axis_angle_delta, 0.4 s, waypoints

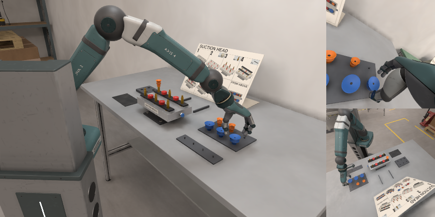R 117 -621 60, 0 0 -100, 7 -100 0, 53, tips 15 13 124, 24 81 125, 7 80 125. Base. Camera -639 -385 511, 90 4 -43, 4 -100 -1

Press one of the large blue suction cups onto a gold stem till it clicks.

position: 0.1 0.0 -3.0; gripper: 5.3; thumb: 0.0 0.0 0.0; index: 0.0 0.0 0.0; middle: 0.0 0.0 0.0
base: 0.0 0.0 0.0
